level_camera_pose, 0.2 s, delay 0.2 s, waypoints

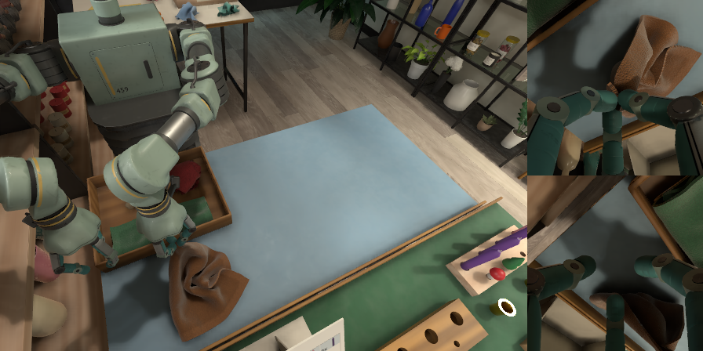R -329 583 182, 8 98 -19, 70 8 71, 40, tips 0 -28 147, 24 14 146, -24 14 146. L -170 576 219, 5 99 -11, 91 0 41, 1, tips 0 11 144, 7 -2 142, -4 -5 142. Base. Camera 742, 5 81 59, 100 -6 0
R418646296508598481570508571040t500500500i500500500m500500500 L458644305505599489591500541001t500500500i500500500m500500500 B500500500

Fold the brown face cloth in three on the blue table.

Rt500501500i499500500 L459623306509597480591500541000t500489494i487506492m511510491
